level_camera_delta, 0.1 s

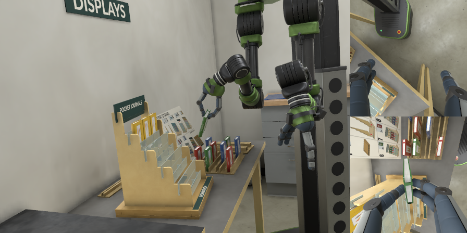R 111 215 1313, -32 93 18, 90 35 -24, 9, tips 0 -13 145, 12 13 146, -12 13 147. L 336 298 925, -5 97 26, 19 26 -95, 126, tips 0 75 145, 12 -74 147, -12 -74 147. Base. Camera 504, -2 16 99, 99 11 0

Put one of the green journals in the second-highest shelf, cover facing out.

R459484440494494499491t500510496i500491496m500492496 L500500500 B500500500
